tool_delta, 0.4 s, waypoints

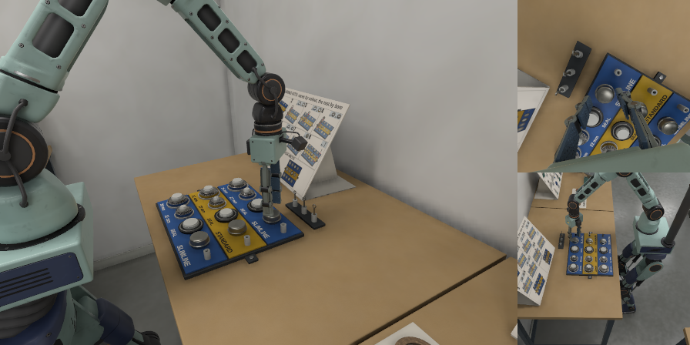R 11 382 678, 1 100 0, -34 0 -94, 55. Base. Camera 435, -2 40 91, 100 6 0

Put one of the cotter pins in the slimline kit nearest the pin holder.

R558453473500500524467 B500500500
